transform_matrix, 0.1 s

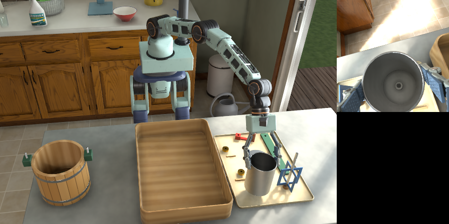R 804 292 175, 54 0 -84, 0 -100 0, 98. Base. Camera 1631 -173 1092, -79 11 -61, 13 99 0
matrix: 0.841 -0.002 0.540 0.804 -0.002 -1.000 0.000 0.292 0.540 -0.001 -0.841 0.175; gripper: 0.098
base: 0.000 0.000 0.000

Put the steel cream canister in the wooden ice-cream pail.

matrix: 0.842 -0.002 0.540 0.804 -0.003 -1.000 0.001 0.293 0.540 -0.003 -0.842 0.231; gripper: 0.089
